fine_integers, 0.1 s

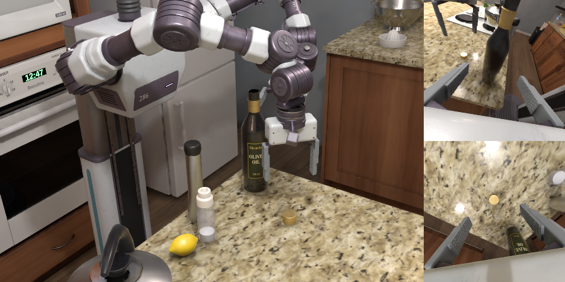R 590 -44 143, 0 -1 -100, -67 -74 0, 104. L 422 152 179, 8 -90 -43, -100 -8 0, 104. Camera 1151 -1017 807, -56 69 -46, 79 61 -5
59019,-4397,14316,29248,-11343,53,10400,42156,15207,17888,16001,-14713,10150,10392

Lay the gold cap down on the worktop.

done
